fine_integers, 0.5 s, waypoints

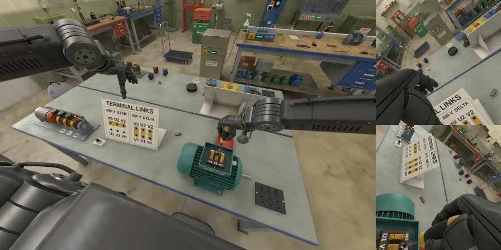R 445 -15 397, -1 -6 -100, 56 83 -5, 22, tips 12 21 104, 17 53 105, 3 59 105, -11 50 101, -23 53 91. L 443 372 527, 0 0 -100, -98 -21 0, 81, tips 13 10 103, 18 -89 104, 3 -90 105, -11 -90 102, -24 -88 86. Base. Camera 126 29 802, 61 21 -77, 33 -94 0
44462,-1489,39653,9169,29951,-877,2241,1244,2108,10446,1741,5334,10512,266,5884,10460,-1085,4973,10131,-2325,5311,9143,44314,37151,52706,24403,-19738,-9,8060,1261,1037,10329,1774,-8903,10426,337,-8953,10525,-1054,-9010,10210,-2366,-8787,8575,0,0,0

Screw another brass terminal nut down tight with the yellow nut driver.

45300,-1155,39825,23769,20618,-716,751,1396,4912,9441,1715,3898,9975,344,4856,10127,-959,4711,10063,-2325,5247,9141,44348,36990,52748,24416,-19750,-6,8060,1261,1037,10329,1775,-8903,10426,337,-8953,10525,-1056,-9010,10210,-2368,-8786,8575,-12,-2,0
